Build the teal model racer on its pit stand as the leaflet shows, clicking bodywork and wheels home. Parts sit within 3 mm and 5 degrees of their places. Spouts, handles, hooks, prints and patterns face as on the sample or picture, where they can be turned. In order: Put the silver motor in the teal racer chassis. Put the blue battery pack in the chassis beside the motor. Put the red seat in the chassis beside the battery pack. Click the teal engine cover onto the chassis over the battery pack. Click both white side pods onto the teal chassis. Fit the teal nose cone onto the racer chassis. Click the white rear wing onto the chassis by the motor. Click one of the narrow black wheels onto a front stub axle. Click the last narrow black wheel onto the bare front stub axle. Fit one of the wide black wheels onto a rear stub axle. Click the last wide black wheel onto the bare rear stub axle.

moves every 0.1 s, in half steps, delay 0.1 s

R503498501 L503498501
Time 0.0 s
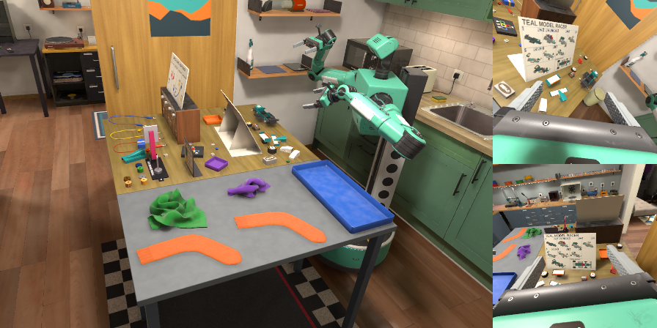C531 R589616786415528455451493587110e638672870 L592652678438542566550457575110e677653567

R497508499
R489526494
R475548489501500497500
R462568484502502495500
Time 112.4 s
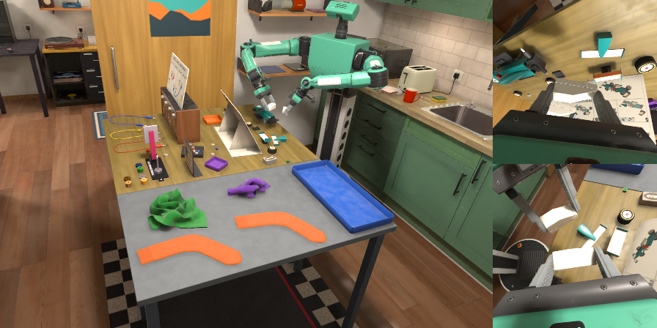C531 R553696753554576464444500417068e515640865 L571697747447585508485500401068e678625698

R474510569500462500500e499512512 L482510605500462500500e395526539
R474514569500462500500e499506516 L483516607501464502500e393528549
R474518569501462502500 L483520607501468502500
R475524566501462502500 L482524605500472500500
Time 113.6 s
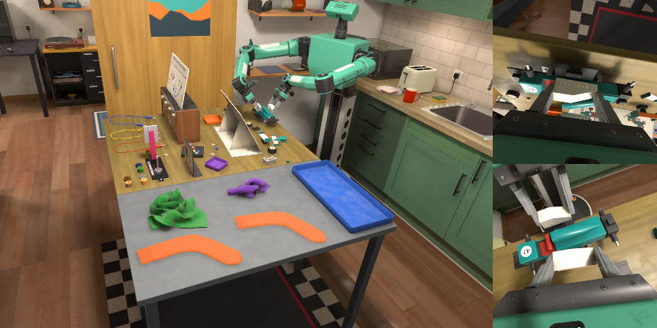C531 R536715793562576517526500403068e515648873 L558719808451585479539500408068e623650737

R510540522500482500500
R509524511
R506506504501498502500
hold
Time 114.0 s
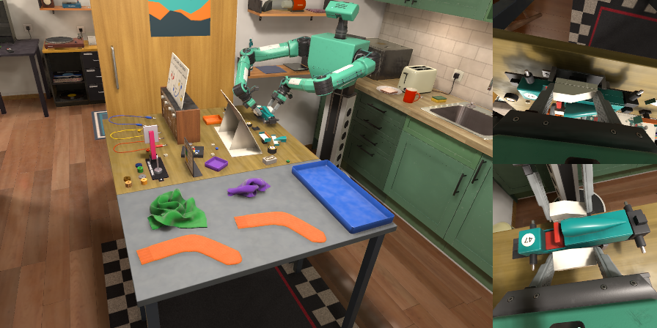C531 R537724799560576526540500408068e516651872 L557723808450584479539500408068e623652739

hold
L502498499
hold
R504496498 L502498499
R505496496 L501498497
hold
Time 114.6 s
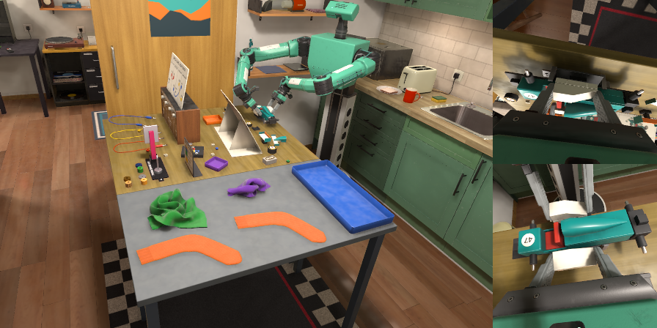C531 R537724799559576526540500408068e516651872 L556723808450584479539500408068e623652739

hold
hold
R508498503
R513500505
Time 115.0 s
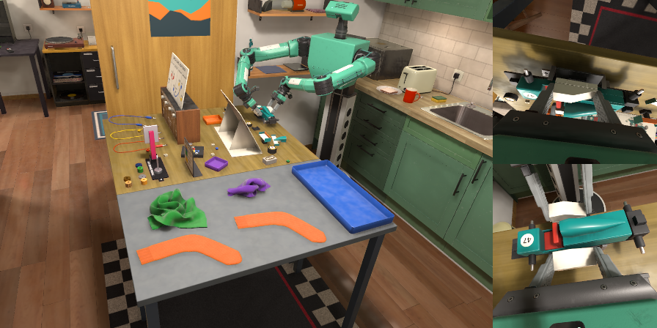C531 R538723798559576526540500408068e516651872 L556723808450584479539500408068e623652738

R512502503 L504502498500498500500
R506504499 L504504498
R502506499 L504508498
R503508501 L504512500
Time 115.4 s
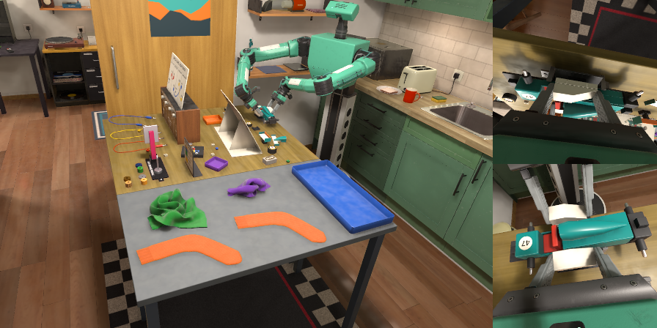C531 R539724798559576526540500408068e516651872 L556724808451584479540500408068e623653738

R503508501 L504512500
R503506501 L503510501
L502510499
hold
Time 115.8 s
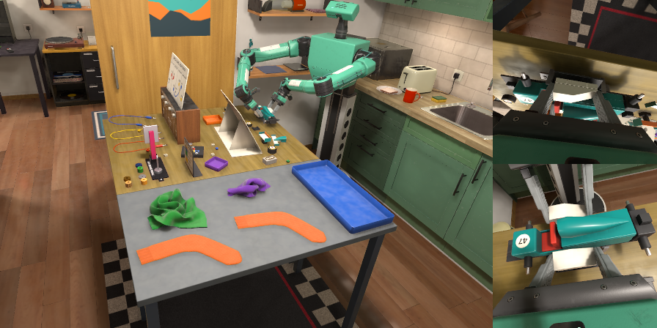C531 R539726799559576526540500408068e516652872 L557725808450584479540501408068e623654739

hold
hold
R502500499 L502504499
L502498499
L502494499
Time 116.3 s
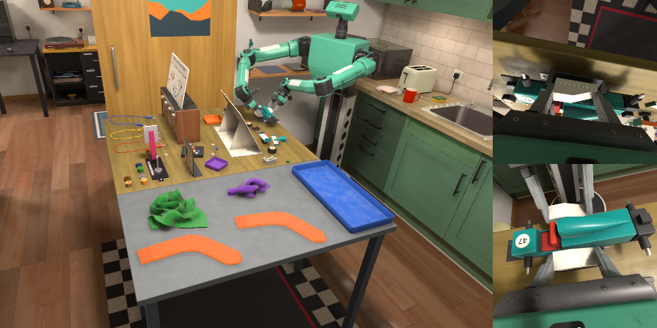C531 R539727799559576526540500408068e516653871 L556725808450584479540501408068e623654739

L504492498
L502492499
hold
L503502501
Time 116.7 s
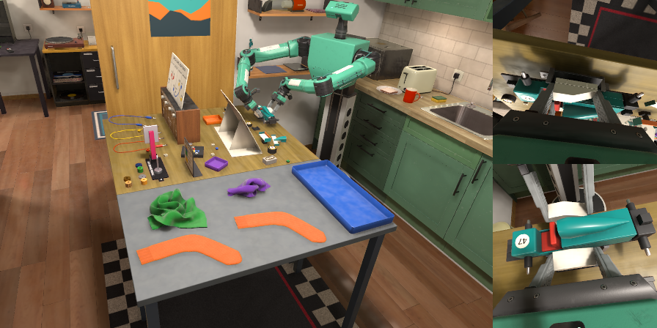C531 R539727799559576526540500408068e516653872 L556724808451584479540500408068e623654738

R503498501 L502508499
L502510499
L503508501
L504504500
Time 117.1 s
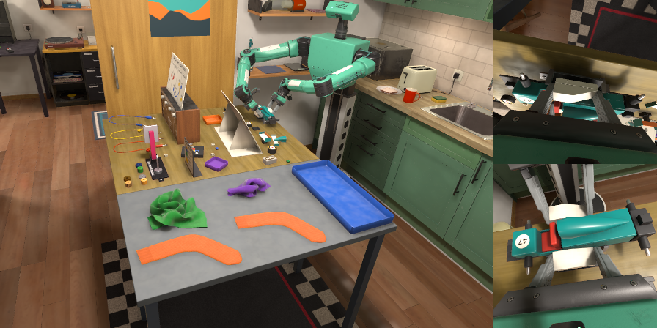C531 R539726799559576526540500408068e516653872 L556726808451584479540500408068e624655739

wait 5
L505498502
hold
hold
R502504499 L503504503
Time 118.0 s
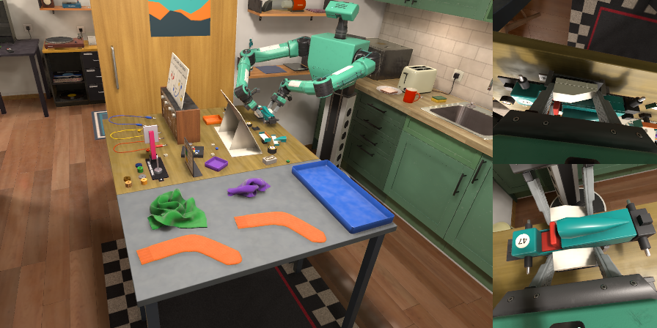C531 R539727799559576526540500408068e516653872 L556726807450584479540500408068e624655739

R502510499 L503510503e497500503
R502512499 L505514502
R502514499 L504518500
R502520499 L505522502501500497500
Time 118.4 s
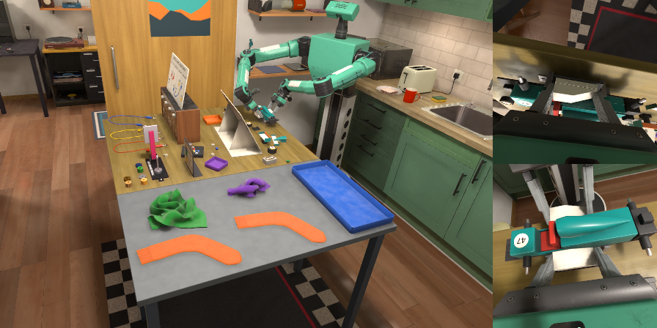C531 R539727799559576526540500408068e516653871 L556727808450584478540500408068e623655739

R502524499 L505526502
hold
hold
hold
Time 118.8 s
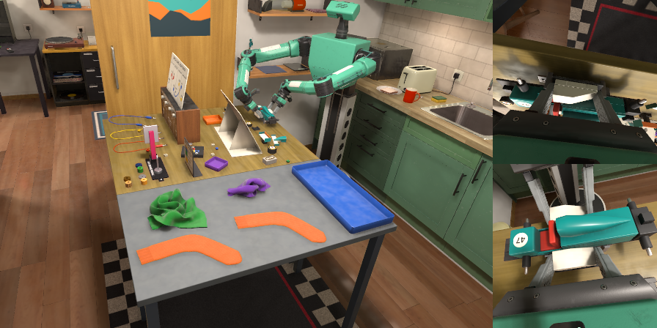C531 R539728799560576526540500408068e516654871 L556728808449583477540500408068e623656739

R503520501
R503518501
R503510501498500501500 L505512502501500497500
R503502501 L505504502
R503500501500500500500 L505500502499500498500
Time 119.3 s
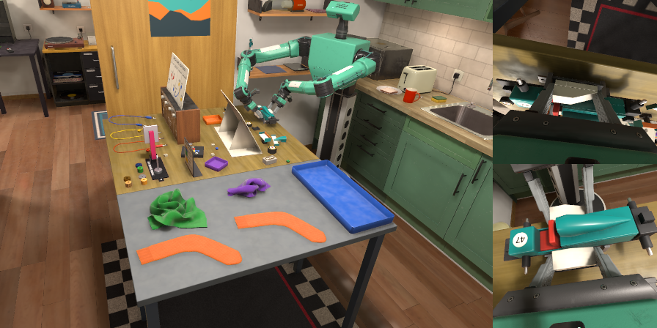C531 R539728799560576526540500408068e516654871 L556728808449583478540500408068e623656739

R503500501500500500510 L505500502500500500510
hold
hold
hold
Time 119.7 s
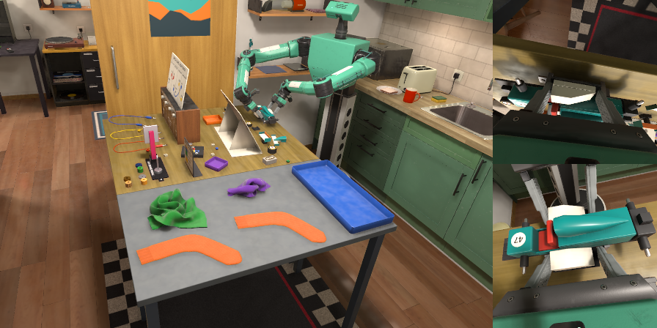C531 R539728799560575526540500408078e516654871 L557728808449583478540500408078e624656739

R503496501 L504496500
R497482499 L508480503
R491462495 L512462503
R486446489e494472492 L516452506500498500500e497472495
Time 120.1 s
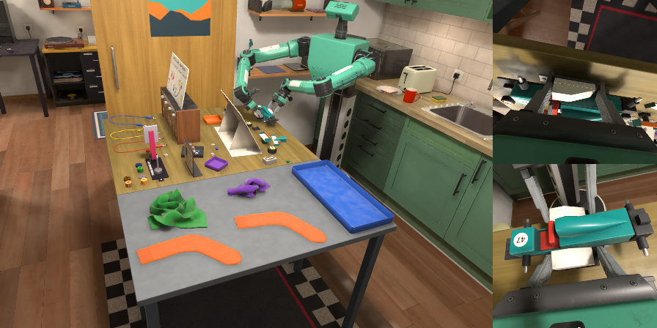C531 R538726798560575526540500408078e516653871 L557725808449583478540500408078e623655739

R489442481 L515452504501496502500
R502450462498502501500 L512462503506490504500
R518468439499504503500 L511474499513482505500
R533486419500506504500 L514480496518476505500
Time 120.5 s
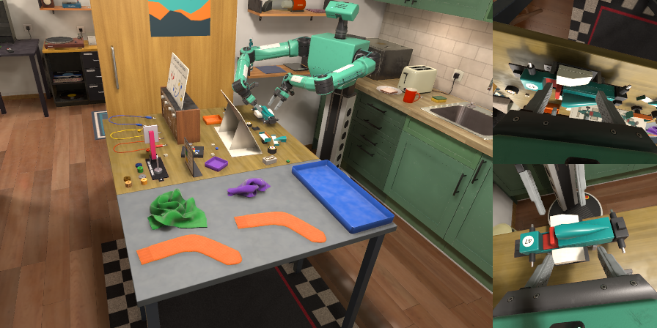C531 R537715792560576525539499408078e515648869 L560716809449583478545503411078e623651737

R543496406500510504500 L514482492519472507500
R546502404498512505500 L516486491519470509500
R549506405498514505467e525506420 L517490488520470511500e522522481
R549508405497516508500 L518494487519470509500
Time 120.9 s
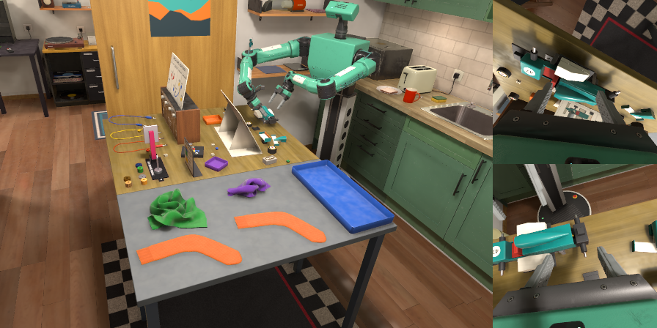C531 R545715772559578520532500405078e519649854 L563713807450584479562519424078e627656734

R545508402498518510500 L517496484519470509500
R545508402497518508500 L515498484521470508500
R548508403497516508500 L516500482521470508500
R549508405497514508500 L516498482520470511500
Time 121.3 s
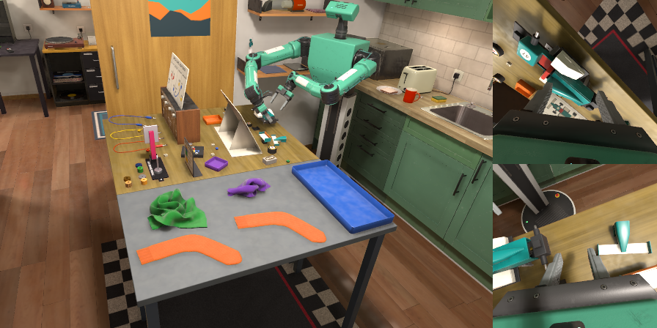C531 R555717751557581512520501402045e525650838 L565712804449584481576533443078e633662730

R548510408497512508500 L517498484520472511500e532526483
R549518414498510505500 L517498484519472509500
R550528426497508503500 L517498484519470509500
R540534453499506503500 L515498484521470508500
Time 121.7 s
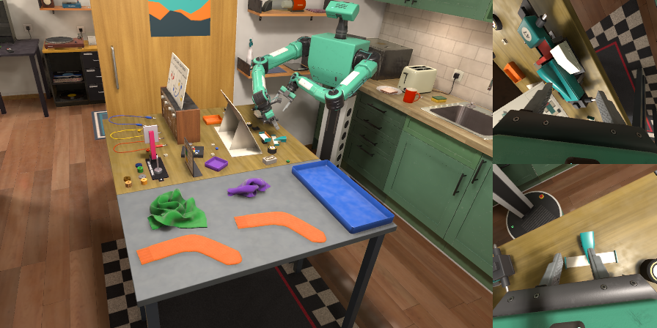C531 R566721730554584506512500401045e539653817 L569712799447583483583546470078e641670727

R528532479499504503500 L513498485521470508500
R515518493 L515498484519470509500e533528489
L515500484519470509500e533526489
L514498483519470509500
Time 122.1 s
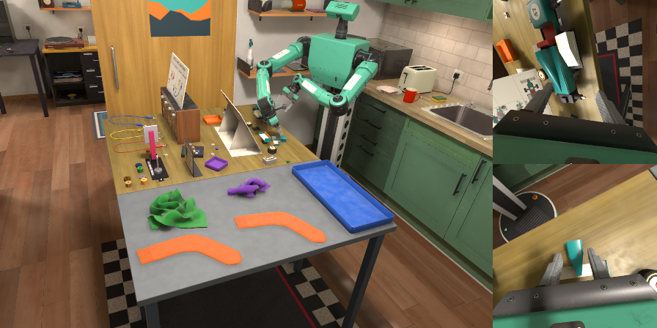C531 R570725726553585505510500400045e543656814 L571712796446583484584553494078e646675725

L515498484519472509500e541546503
L515498484519472509500e550564512
L515498484519472507500e550568519
L515498484514478507500e542552516
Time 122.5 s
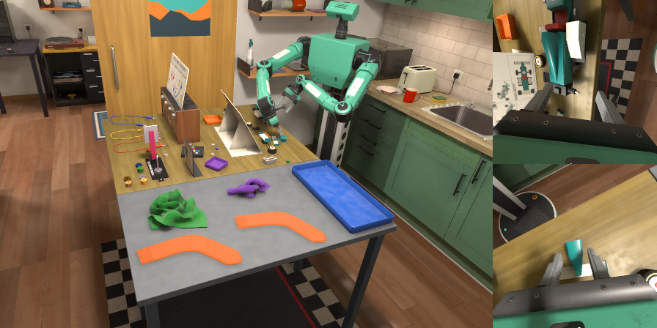C531 R570725726553585505510500400045e543656814 L574712792445582485579557521078e655685726

R502498504 L513496485509486505500e533534509
hold
L504498498
L503500501500500500500
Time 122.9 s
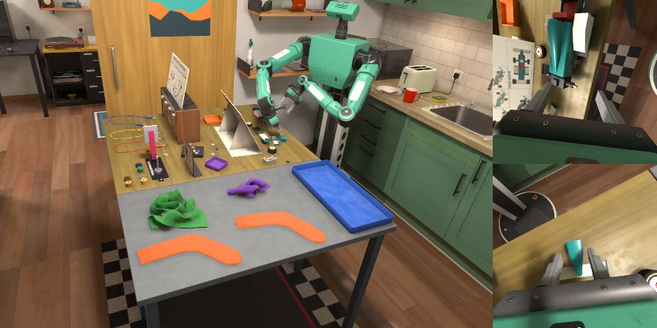C531 R570725727553585505510500400045e543656815 L576711789445582485576557531078e662693728

hold
L501498502
hold
R502498504 L499498503
L499498503
L499498503
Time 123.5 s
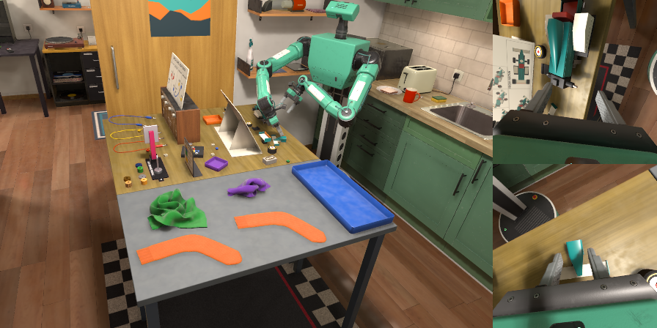C531 R570725727553585505510500400045e542656815 L576711789445582485576557531078e662693728

hold
hold
R506508504
R511518504
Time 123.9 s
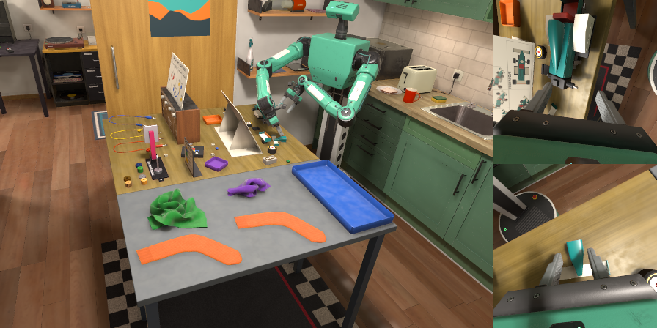C531 R570726727553585505510500400045e542656815 L576711789445582485576557531078e661693728

R517526503
R519530502
R519530502
R517528503
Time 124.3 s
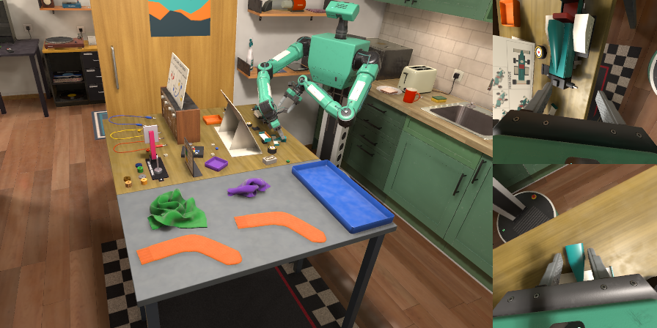C531 R573732727553585505510500400045e544659814 L576711789445582485576557531078e661693728

R511520504
R506512504
R505504502
hold
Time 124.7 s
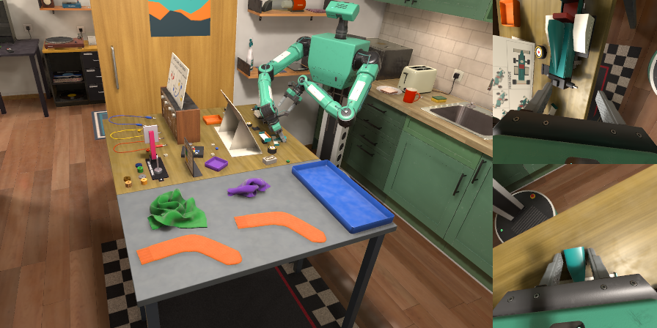C531 R575736727553585505510500400045e545661814 L576711789445582485576557531078e661693728

hold
R501498502500500500496
hold
hold
R503498503500500500460
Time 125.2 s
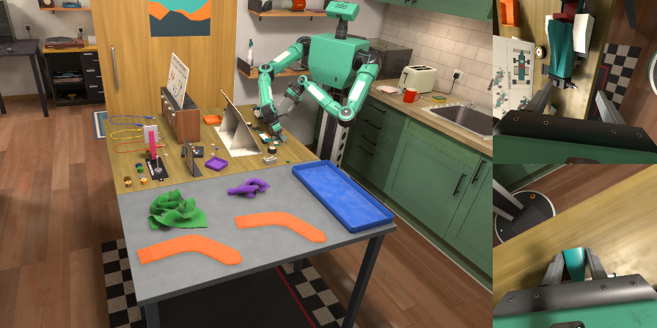C531 R575736727553585505510500400041e546662814 L576711789445582485576557531078e661693728

hold
hold
hold
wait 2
R499480503
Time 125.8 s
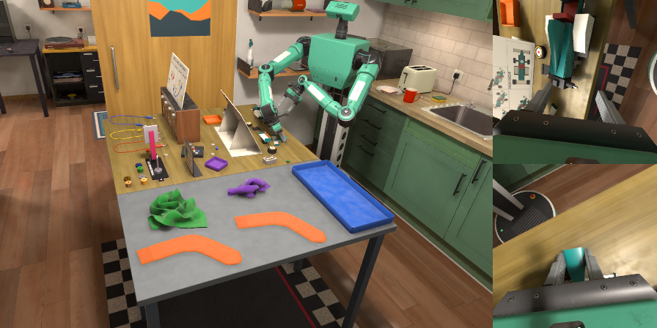C531 R575736727553585505510500400033e546662814 L576711789445582485576557531078e661693728

R499456503e488472503
R496428506
R492410510500502500500
R490398516500506500500
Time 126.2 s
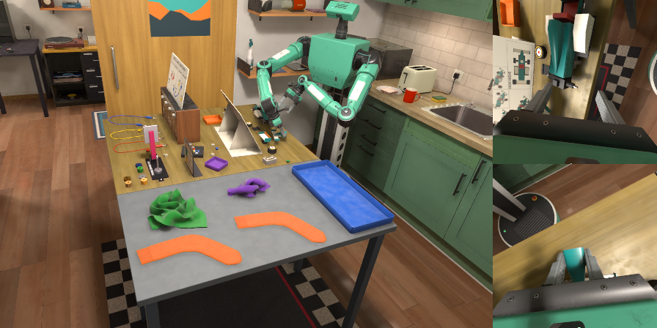C531 R574725728553585505510500400033e542656815 L576711789445582485576557531078e661693728

R486394522500508500500
R482396528500510500500
R482398533500512500500
R481402540499514498500
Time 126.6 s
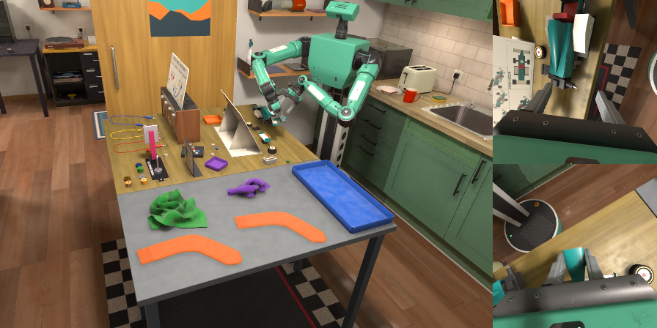C531 R570701734552585500501500400033e531642826 L576711789445582485576557531078e661693728

R477404546499516498500e460448556 L502498499
R472410555502518499500 L495500485496504500500
R473416561502520499500 L489500467491508500500
R470428569500522500500 L484500455486516498500
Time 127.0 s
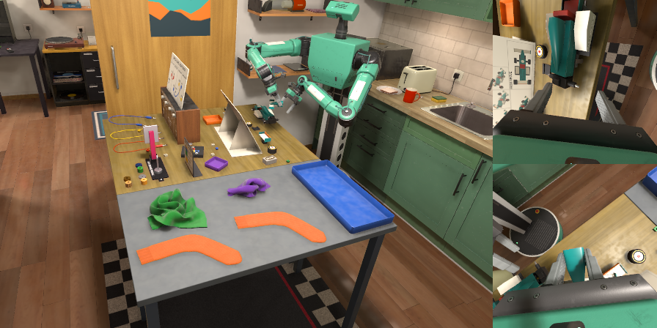C531 R565684743552585494490500401033e524634836 L575711787444582484577558528078e662692727

R469436576499526498500 L483500448480524496500
R468446583499528498500 L482500447478526495500e506454460
R466456588500528500500 L482498447478526495500e504450461
R466468593502530499500 L481498445477528493500
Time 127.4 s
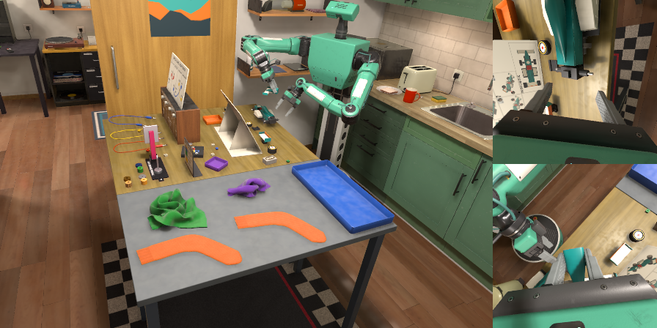C531 R557670762550585482468499405033e515626864 L570712774444581481582558503078e664683718

R465476595502534499500e490484621 L484498446475528494529
R465486597500536500500 L483498444476526496500
R465494597500536500500 L484498446478526495500
R467504596499534498500 L484498446478528495500e511458475
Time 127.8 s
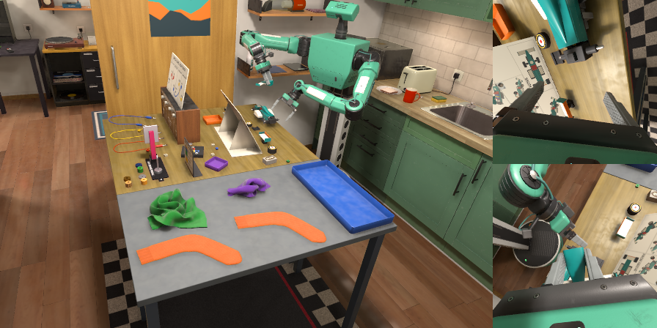C531 R549667783544584469444499417033e514624893 L565712763443580478582552476107e666674712

R467512596500532500500 L481498445476528496500e509458476
R467522596502532499500 L483500444476526496500e508462479
R470532593502530499500 L484498446478526495500e507464481
R473542589500526500500 L484496446478528495500e506464484
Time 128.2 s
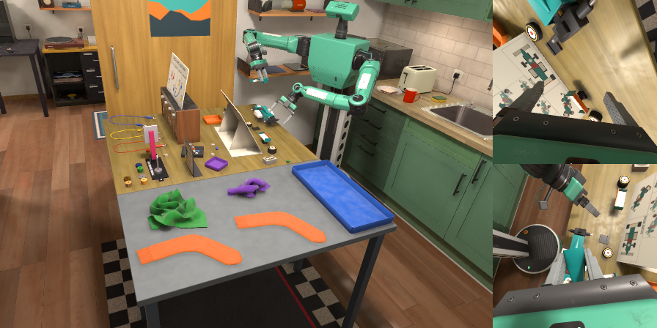C531 R541672804536584459426500433033e521627919 L561712751441578476576543451107e668665707

R475552584500524500500 L483498444476528496500e508464483
R479564578500522500500 L484500446476526496500
R482574572501520502500 L483498444478526495500
R485582562503518501500 L481498445478526495500
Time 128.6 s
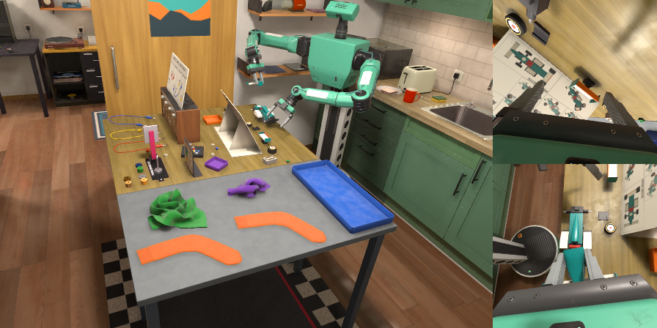C531 R537684819529584454416499445033e529630935 L557712741440576475567531433107e669660705

R489588553502516499500 L482500447476526496500
R493594543500514500500 L482502447475528494500
R495598533500512500500 L482504447477528493500e493468494
R499598522501510502500 L479510450478526495500e490476498
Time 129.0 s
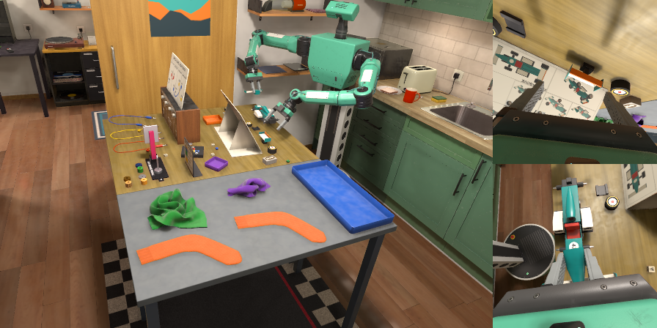C531 R534706830524584451410500456033e536633945 L552713728437574474550513414107e669652703

R503592512501506502500 L477518455479524497500e487486501
R507572501500504500500 L481524467483520497500
R508550494500504500500 L484524479490512498500
R506524495 L493516490495506498500
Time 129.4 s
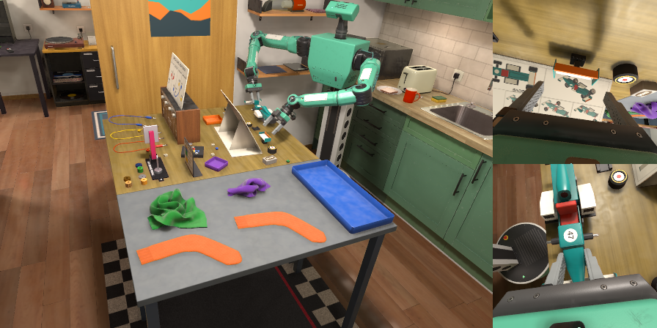C531 R534722831522584450409500459033e534635943 L547718721435572475538501407107e667651703

hold
hold
hold
hold
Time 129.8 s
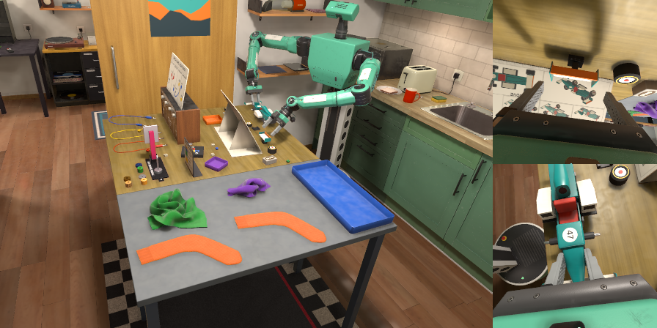C531 R535724831522584450408500460033e533635941 L546719720436572475536500407107e666651703

hold
L504500498
R501496497
hold
L504498500
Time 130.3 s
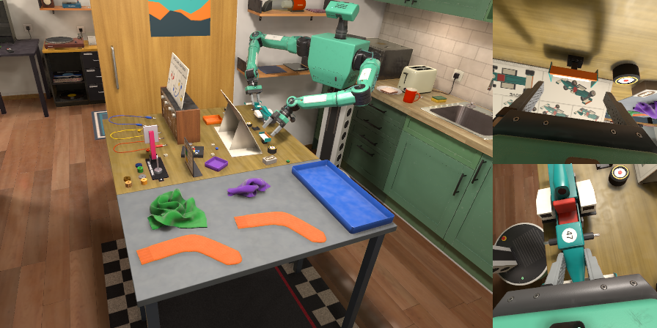C531 R534724831522584450408500460033e533635941 L547719720436572475537500407107e666651703

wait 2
L498506501
L493516503501500502500
L486524504
L486526502
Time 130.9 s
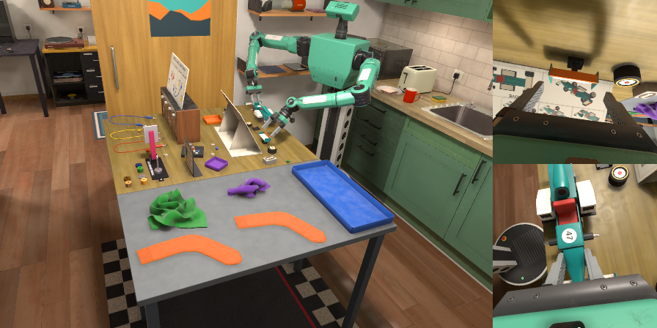C531 R534724831522584450408500460033e533635941 L545722720435572475537500407107e665654705

L488526499
L490524498
L492516497
L497510497e492504506
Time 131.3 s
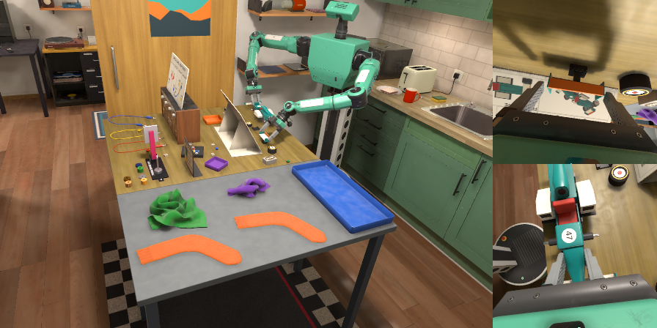C531 R534724831522584450408500460033e533635941 L542727720435572475537500407107e663657707

Le493498503
hold
hold
L503500501500500500489
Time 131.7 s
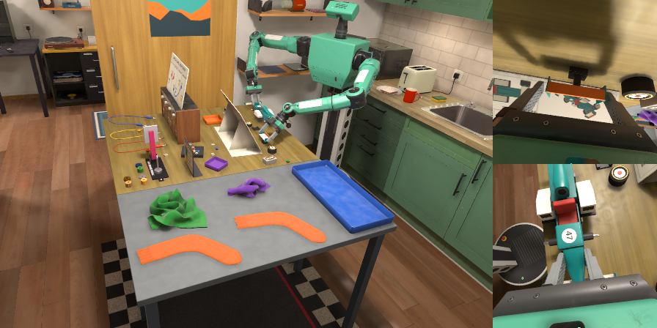C531 R534724831522584450408500460033e533635941 L542729719435572475537500407107e662657707

hold
hold
hold
L502498499500500500460
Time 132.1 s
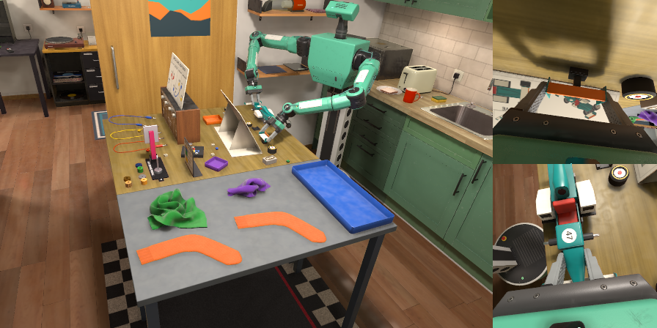C531 R534724831522584450408500460033e533635941 L542729719435572475537500407096e662657707

L502498499500500500460
L504498500498500501490
L504498500499500503490
L503498501501500502490
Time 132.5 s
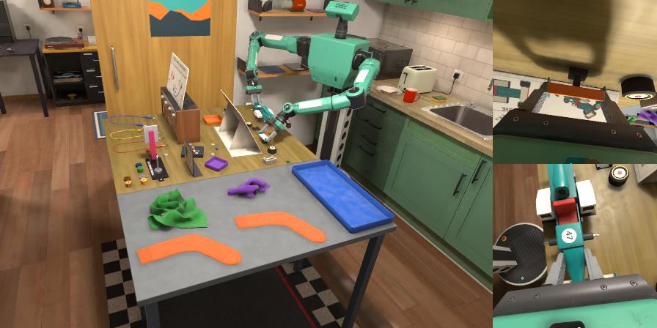C531 R534724831522584450408500460033e533635941 L542729719435571474537500407088e662657707

hold
hold
L502498499
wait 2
L503480501
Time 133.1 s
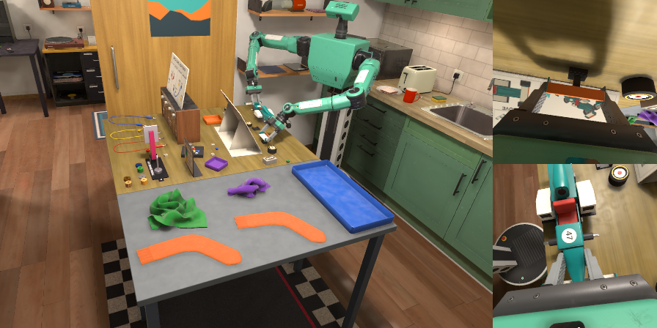C531 R534724831522584450408500460033e533635941 L541729719435571475537501407088e662657707

L503462503500502500500
L506454513500510500500
L506456523500520500500
L508462536500528500500e509460487
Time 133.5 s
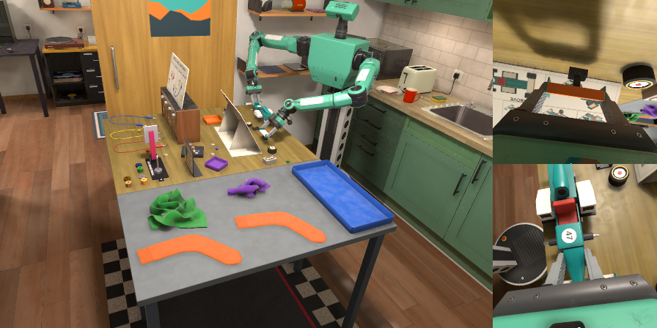C531 R534724831522584450408500460033e533635941 L542721722433571480529500404088e664652705

L511468543500534500500e508458488
L513474547500538500500e508462490
L512480550500538500500e499460494
L513480553500538500500e494456496
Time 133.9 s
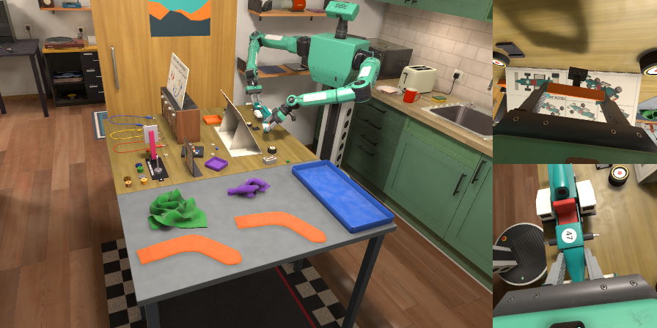C531 R534723831522584450408500460033e533635941 L544715732430571498503500400088e665644703

L514482555500538500500e490452498
Re496498495 L515482552500536500500e486448502
L515484552500536500500
L515482552500538500500
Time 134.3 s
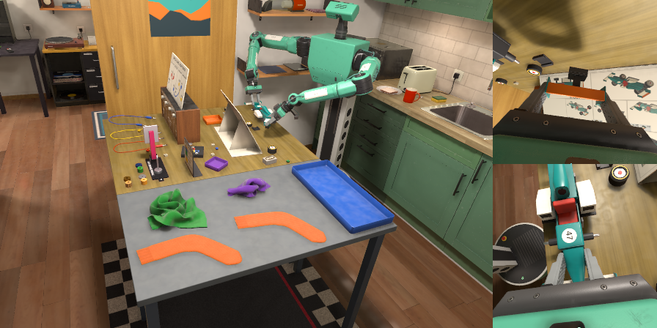C531 R534723831522584450408500460033e533635941 L547712743432571517476499403088e663633702

Re496502495 L517486552500538500500e484466508
L516484550500536500500e501506497
L518486553500536500500e511536495
L521484554500538500500e509544496
